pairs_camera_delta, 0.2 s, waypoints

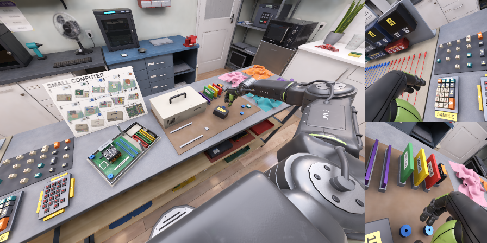R 303 -124 813, 0 67 75, -2 -75 67, 31, tips 15 24 124, 24 70 125, 6 70 125, -10 40 66, -21 39 59. L -568 247 259, 0 67 74, 89 34 -31, 96, tips 15 12 123, 21 -106 124, 4 -106 125, -13 -107 122, -28 -104 102. Base. Head -28 48. Camera 578, 0 -67 -74

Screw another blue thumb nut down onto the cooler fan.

R: position x=-16 y=+13 z=+12 rotation rx=-0.1 ry=+0.0 rz=+0.0 thumb thumb_x=+0 thumb_y=+0 thumb_z=+0 index index_x=+0 index_y=+0 index_z=+0 middle middle_x=+0 middle_y=+0 middle_z=+0 ring ring_x=+0 ring_y=+0 ring_z=+0 little little_x=-1 little_y=+0 little_z=+0 | L: position x=+0 y=+0 z=+0 | base forward=+0 left=+0 turn_left=+0.0
